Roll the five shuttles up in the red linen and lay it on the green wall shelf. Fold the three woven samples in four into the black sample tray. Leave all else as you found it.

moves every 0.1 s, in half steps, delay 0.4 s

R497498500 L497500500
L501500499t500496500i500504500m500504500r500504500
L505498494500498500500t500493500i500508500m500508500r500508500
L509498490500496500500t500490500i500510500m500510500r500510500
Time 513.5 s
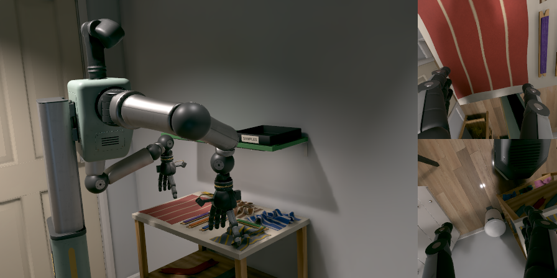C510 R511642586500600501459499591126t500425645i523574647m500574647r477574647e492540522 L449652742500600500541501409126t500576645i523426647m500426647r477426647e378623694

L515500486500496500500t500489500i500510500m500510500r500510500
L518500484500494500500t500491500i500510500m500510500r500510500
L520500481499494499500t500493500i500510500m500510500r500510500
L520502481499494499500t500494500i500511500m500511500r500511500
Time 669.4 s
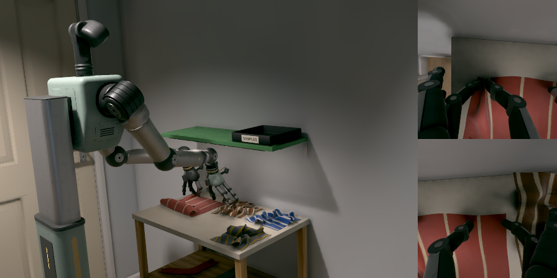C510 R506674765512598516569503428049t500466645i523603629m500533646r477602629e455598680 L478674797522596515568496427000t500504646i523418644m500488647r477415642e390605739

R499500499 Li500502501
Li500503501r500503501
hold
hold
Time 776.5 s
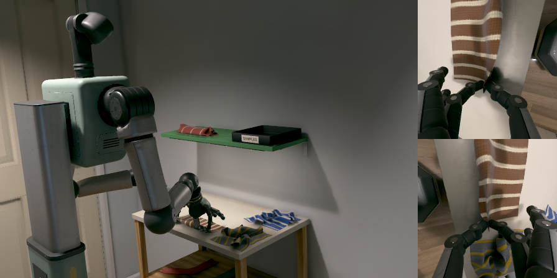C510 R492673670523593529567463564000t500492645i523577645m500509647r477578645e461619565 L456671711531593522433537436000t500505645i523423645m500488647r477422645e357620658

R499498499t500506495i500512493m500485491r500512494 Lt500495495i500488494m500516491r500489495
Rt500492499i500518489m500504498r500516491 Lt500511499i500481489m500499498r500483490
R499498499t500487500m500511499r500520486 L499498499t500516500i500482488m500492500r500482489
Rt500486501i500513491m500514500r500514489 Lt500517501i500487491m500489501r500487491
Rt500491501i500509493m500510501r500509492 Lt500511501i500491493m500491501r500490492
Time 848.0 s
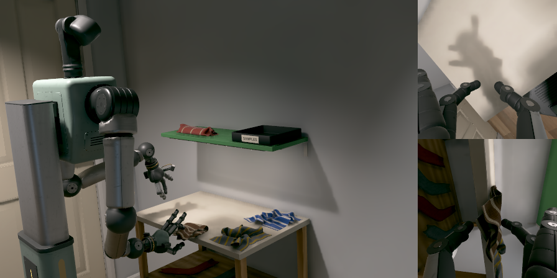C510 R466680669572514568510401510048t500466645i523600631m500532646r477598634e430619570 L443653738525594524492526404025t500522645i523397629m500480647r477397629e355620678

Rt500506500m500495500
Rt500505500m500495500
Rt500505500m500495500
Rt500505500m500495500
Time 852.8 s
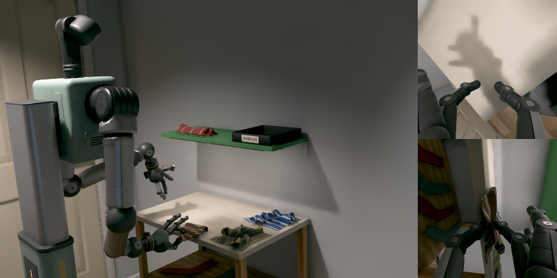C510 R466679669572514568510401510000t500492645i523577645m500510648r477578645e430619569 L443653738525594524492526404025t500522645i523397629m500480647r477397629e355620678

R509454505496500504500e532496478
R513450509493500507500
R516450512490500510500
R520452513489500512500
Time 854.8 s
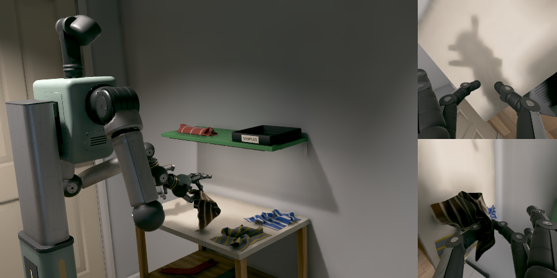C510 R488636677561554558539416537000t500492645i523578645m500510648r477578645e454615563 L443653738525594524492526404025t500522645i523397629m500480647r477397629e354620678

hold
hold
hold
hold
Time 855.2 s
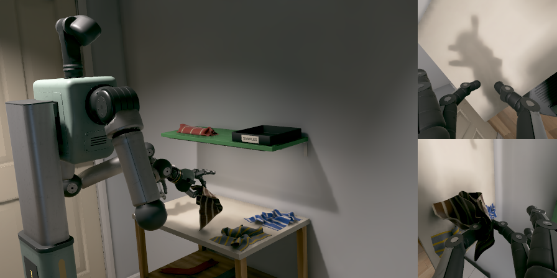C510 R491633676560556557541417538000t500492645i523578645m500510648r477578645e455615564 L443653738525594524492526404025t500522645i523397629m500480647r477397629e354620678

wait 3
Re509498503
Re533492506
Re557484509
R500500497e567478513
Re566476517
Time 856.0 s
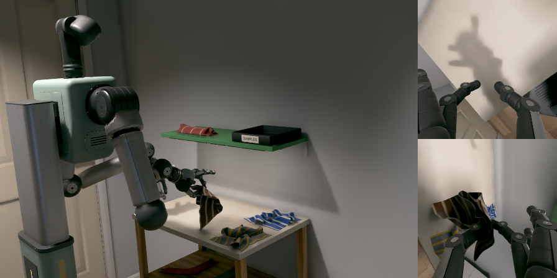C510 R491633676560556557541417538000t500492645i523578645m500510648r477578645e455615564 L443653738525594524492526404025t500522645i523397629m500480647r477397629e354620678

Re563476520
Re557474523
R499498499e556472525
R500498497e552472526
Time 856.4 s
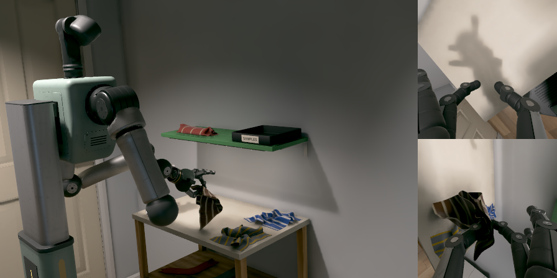C510 R491633676560556557541417538000t500492645i523578645m500510648r477578645e469611566 L443653738525594524492526404025t500522645i523397629m500480647r477397629e354620678

R507488498497500500500e546474524
R515476498496500502500e532478516
R523464499497500503500e524482506
R527454500497500503500e524482506
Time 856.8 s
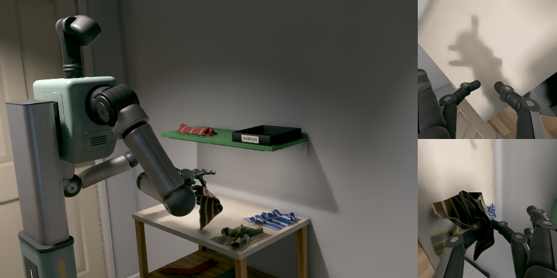C510 R491633676560556557541417538000t500492645i523578645m500510648r477578645e481605571 L443653738525594524492526404025t500522645i523397629m500480647r477397629e354620678

R531448499496500504500
R534440499496500504500
R534440499496500504500e540464515
R532438497496502504500e563440520
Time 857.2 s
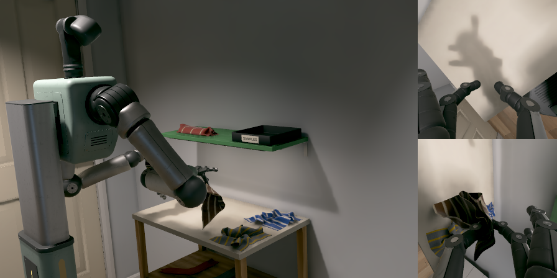C510 R495628676559558556542418540000t500492645i523577645m500510648r477578645e487601573 L443653738525594524492526404025t500522645i523397629m500480647r477397629e354620678

R528438496496502504500e551448509
R528436496494500503500e520478494
R522436493e500500489
R521436492501500499500e493506490
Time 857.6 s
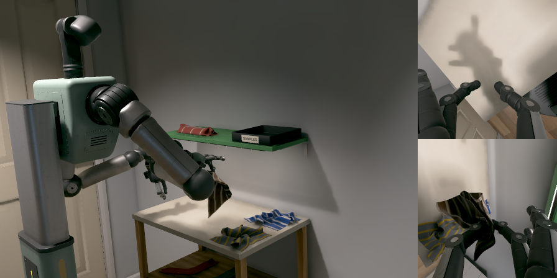C510 R503615676557561555545421542000t500492645i523578645m500510648r477578645e497592576 L443653738525594524492526404025t500522645i523397629m500480647r477397629e354620678

R519436491e490510490
R519436491504500496500e496504496
R519436491505500494500e507492501
R519436491504500496500e514484505
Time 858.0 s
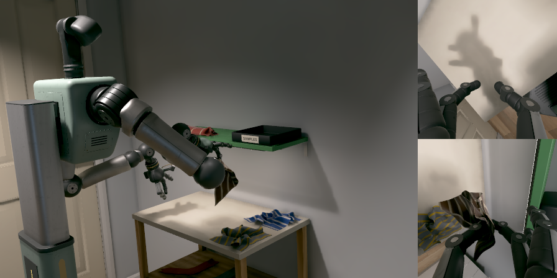C510 R509602676556564553546423544000t500492645i523578645m500510648r477578645e500589574 L443653738525594524492526404025t500522645i523397629m500480647r477397629e354620678

R518434489504500496500e516482509
R518434489504502496500e516482509
R517434491505502494500e516480512
R515432495505500494500
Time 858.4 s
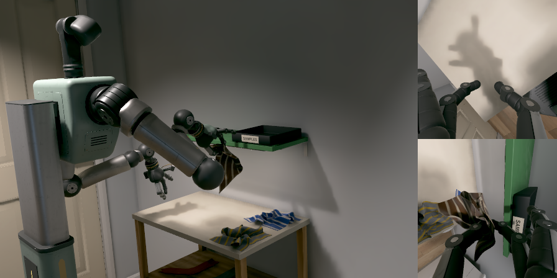C510 R514588674558560555544420542000t500492645i523578645m500510648r477578645e501587573 L443653738525594524492526404025t500522645i523397629m500480647r477397629e354620678

R514432497504500496500
R514432499504500496500
R514428502504500493500
R513424504505500494500e520470529
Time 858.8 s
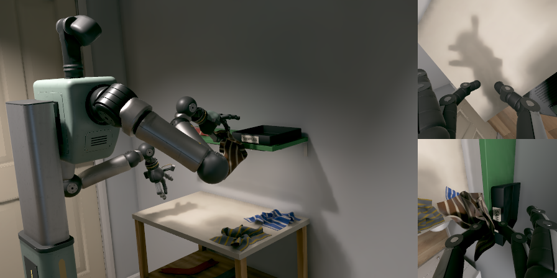C510 R519574672560556557541417538000t500492645i523578645m500510648r477578645e504583575 L443653738525594524492526404025t500522645i523397629m500480647r477397629e354620678

R514420505507500493500
R514424508507500493500
R517432511507502493500
R517444513505502494500
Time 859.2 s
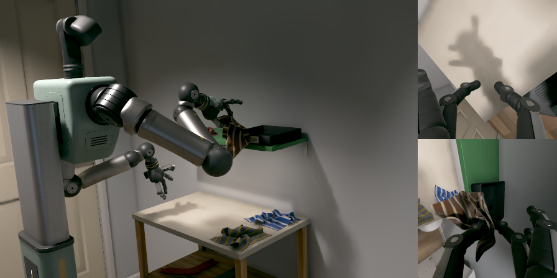C510 R523558672562552559538415536000t500492645i523578645m500510648r477578645e508577581 L443653738525594524492526404025t500522645i523397629m500480647r477397629e354620678

R519462518
R523478522
R532484530499498501500e485518554
R538486535496500504500e480516569
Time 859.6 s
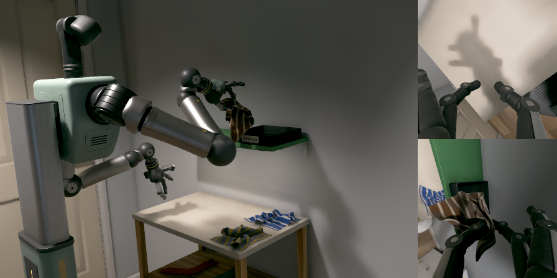C510 R527543674565546561534411531000t500492645i523578645m500510648r477578645e511572588 L443653738525594524492526404025t500522645i523397629m500480647r477397629e354620678

R544490544495500506500e480508572
R549490548494500503500
R546492545496500502500
R540494540497500503500
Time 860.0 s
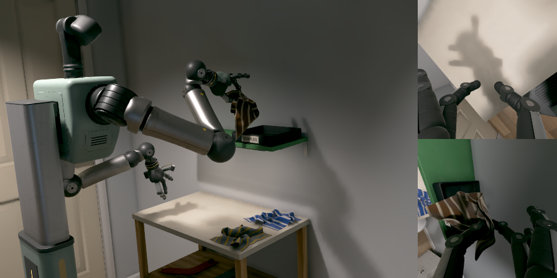C510 R534538680564547561534412532000t500492645i523578645m500510648r477578645e508574599 L443653738525594524492526404025t500522645i523397629m500480647r477397629e354620678

R531494529
R519496518499502501500
R507496507
hold
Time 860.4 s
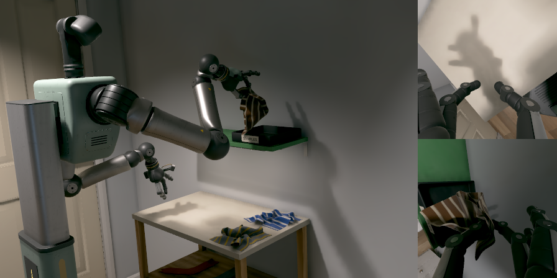C510 R545537690562552559537414536000t500492645i523578645m500510648r477578645e504574614 L443653738525594524492526404025t500522645i523397629m500480647r477397629e354620678

R497498497
hold
hold
hold
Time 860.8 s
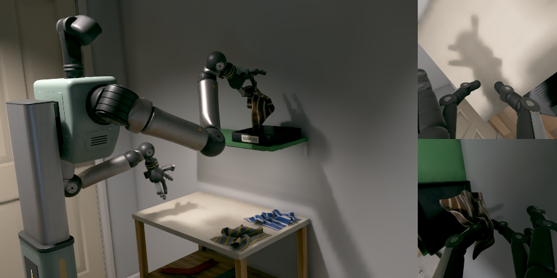C510 R549537694562553558539415536000t500492645i523578645m500510648r477578645e502573618 L443653738525594524492526404025t500522645i523397629m500480647r477397629e354620678

R496496499
R494496500
hold
hold
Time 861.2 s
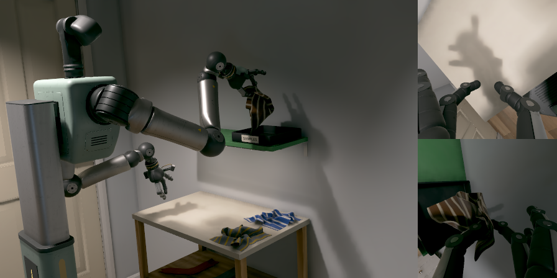C510 R549537694562553558539415536000t500492645i523578645m500510648r477578645e502573618 L443653738525594524492526404025t500522645i523397629m500480647r477397629e354620678

R497498497
hold
hold
hold
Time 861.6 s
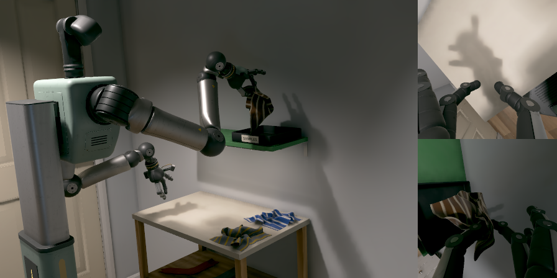C510 R549537694562553558539415536000t500492645i523578645m500510648r477578645e502573618 L443653738525594524492526404025t500522645i523397629m500480647r477397629e354620678

hold
hold
hold
hold
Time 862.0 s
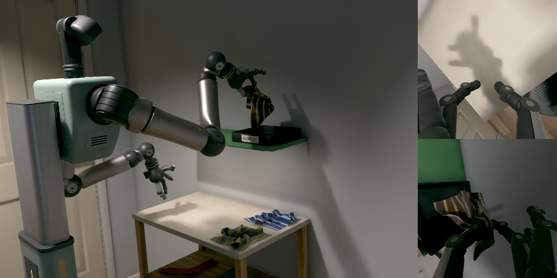C510 R549537694562553558539415536000t500492645i523578645m500510648r477578645e503573618 L443653738525594524492526404025t500522645i523397629m500480647r477397629e354620678

R497506497499498501500
R499514499497498503500
R500520500496500504500
R503526500495502506500
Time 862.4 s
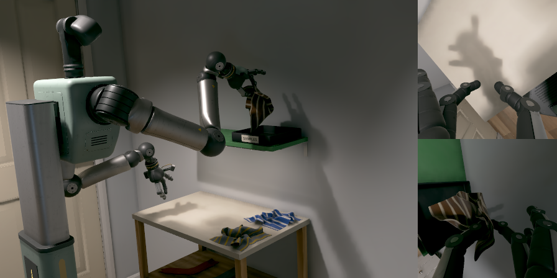C510 R549537694562553558539415536000t500492645i523578645m500510648r477578645e503573618 L443653738525594524492526404025t500522645i523397629m500480647r477397629e354620678

R506530500493500507500
R507530501493500507500
R509528503495500506500e495502509
R513524504495500506500e493500513
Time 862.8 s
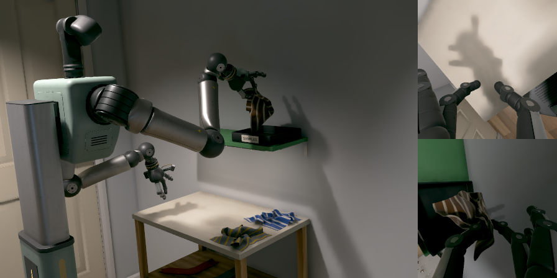C510 R549541694560556557541417538000t500492645i523578645m500510648r477578645e502574618 L443653738525594524492526404025t500522645i523397629m500480647r477397629e354620678

R519520504495500506500
R524520506493500505500
R529518507493500505500
R530516509495500506500
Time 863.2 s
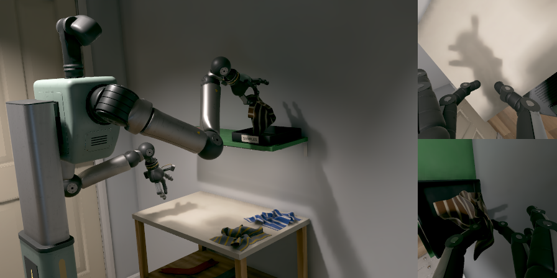C510 R551548695557562554545421542000t500492645i523578645m500510648r477578645e500575619 L443653738525594524492526404025t500522645i523397629m500480647r477397629e354620678

R530516509495500506500
R527518509496502504500
R526518508496502504500
R524518509496500504500
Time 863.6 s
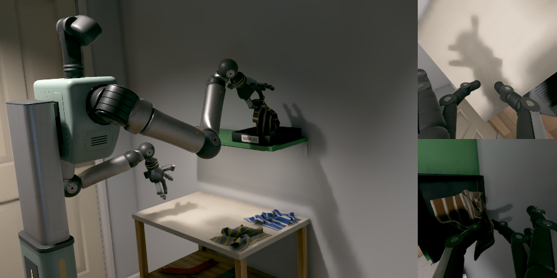C510 R557553697554567551548426546000t500492645i523578645m500510648r477578645e497575625 L443653738525594524492526404025t500522645i523397629m500480647r477397629e354620678

R523518510497500503500
R522520509497500503500
R519518509496500502500
R516514506496500502500
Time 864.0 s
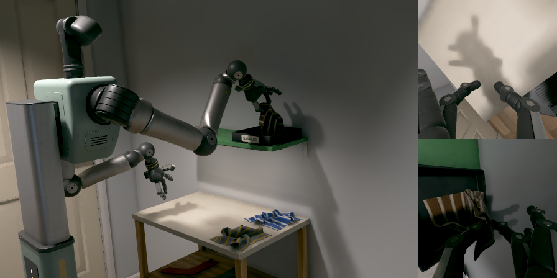C510 R564558699551571548552430548000t500492645i523578645m500510648r477578645e494573631 L443653738525594524492526404025t500522645i523397629m500480647r477397629e354620678

R510508504
R506504503
hold
hold
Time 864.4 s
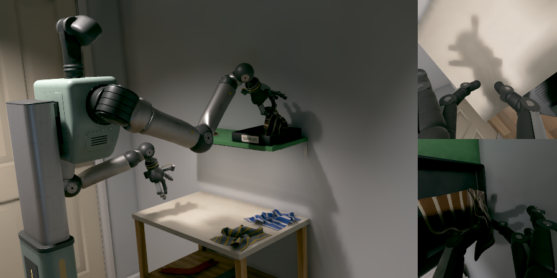C510 R569563701549574546554432551000t500492645i523578645m500510648r477578645e492572636 L443653738525594524492526404025t500522645i523397629m500480647r477397629e354620678

hold
hold
hold
hold
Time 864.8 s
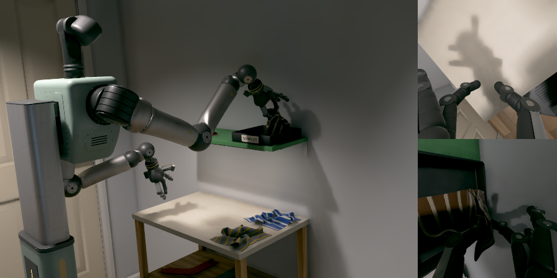C510 R570564702549574546554433551000t500492645i523578645m500510648r477578645e491571637 L443653738525594524492526404025t500522645i523397629m500480647r477397629e354620678

R498498496
hold
R500498497
hold
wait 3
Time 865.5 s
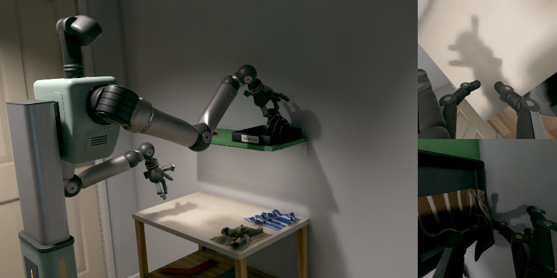C510 R571564702549574546554433551000t500492645i523578645m500510648r477578645e491571637 L443653738525594524492526404025t500522645i523397629m500480647r477397629e354620678

R496502496497500503500
R494506495496500504500
R494510495496500504500
R491514495495500506500
R490516493493500507500
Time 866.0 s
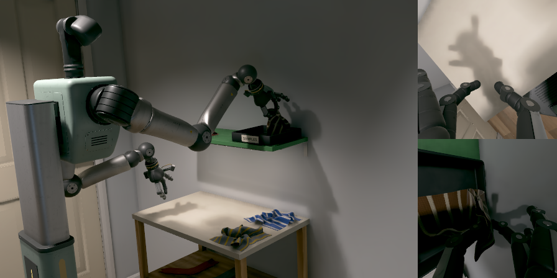C510 R571565702548575545554434552000t500492645i523578645m500510648r477578645e491571636 L443653738525594524492526404025t500522645i523397629m500480647r477397629e354620678

R488514492492500509500
R488514492492500509500
R487514491492500509500
R485512489492500509500
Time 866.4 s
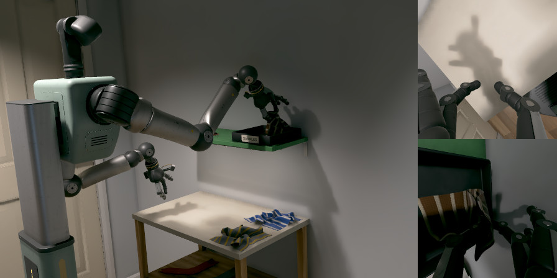C510 R569568701545579542557438554000t500492645i523578645m500510648r477578645e493571635 L443653738525594524492526404025t500522645i523397629m500480647r477397629e354620678

R485510489492500509500
R484512488493500510500
R484512488493500510500
R483510487493500507500
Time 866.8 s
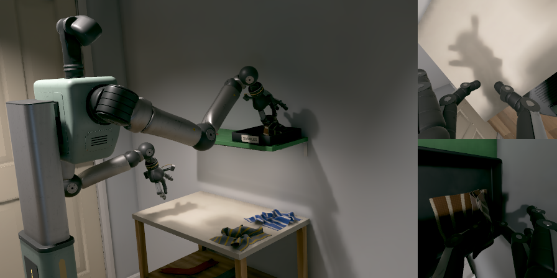C510 R567571699540584537561446558000t500492645i523578645m500510648r477578645e495570632 L443653738525594524492526404025t500522645i523397629m500480647r477397629e354620678

R483510487492500506500
R484512485493500507500
R484512488493500507500
R485510489493500507500
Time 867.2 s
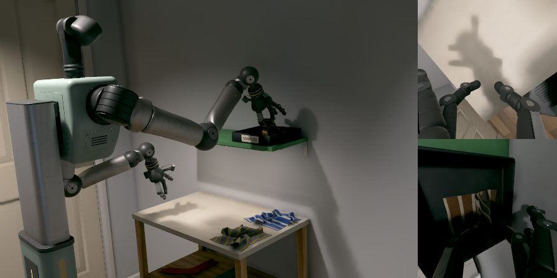C510 R563574697534588533564453561000t500492645i523578645m500510648r477578645e497570630 L443653738525594524492526404025t500522645i523397629m500480647r477397629e354620678

R487508491495500506500
R488504492496500504500e494508500
R493502493e492510503
R496500496e494504503
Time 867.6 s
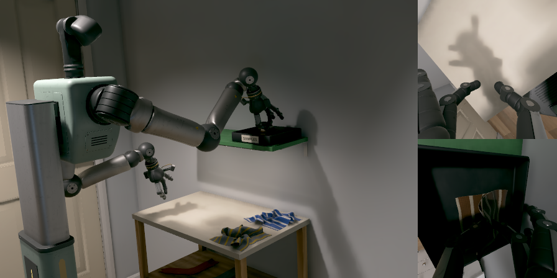C510 R560577695529592528566460563000t500492645i523578645m500510648r477578645e499570627 L443653738525594524492526404025t500522645i523397629m500480647r477397629e354620678

Re497500506
hold
hold
R494496497501500499500
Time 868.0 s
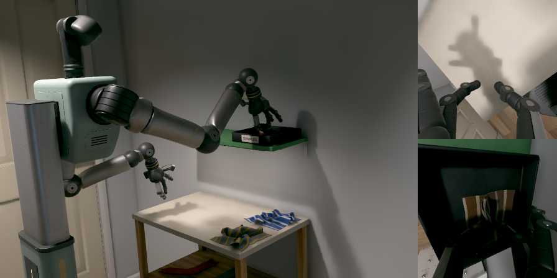C510 R559578693527593526567462564000t500492645i523578645m500510648r477578645e498572627 L443653738525594524492526404025t500522645i523397629m500480647r477397629e354620678

R490494493503500497500
R490494490503500497500
R491496492503500497500
R493494493503500497500e491514497
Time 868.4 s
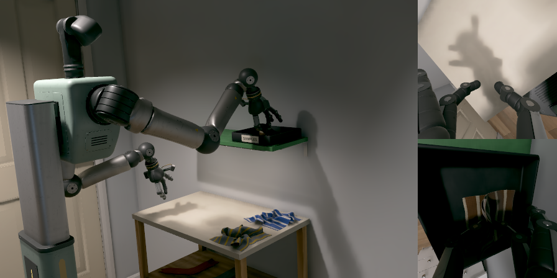C510 R559578693528592526567462564000t500492645i523578645m500510648r477578645e498572626 L443653738525594524492526404025t500522645i523397629m500480647r477397629e354620678

R493494493503500497500
R493496496
hold
hold
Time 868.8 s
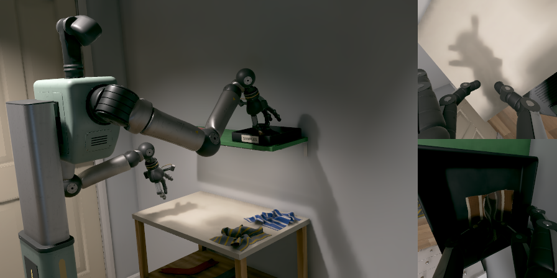C510 R557577692530591528566459563000t500492645i523578645m500510648r477578645e498575624 L443653738525594524492526404025t500522645i523397629m500480647r477397629e354620678

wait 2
R494496495503500497500t500518490i500503499m500468482r500502499
R491494492504500496500t500506495i500512494m500484491r500512493
R488492489505500494500t500491499i500518489m500503498r500518489
R484490485508500491500t500487500i500520487m500511499
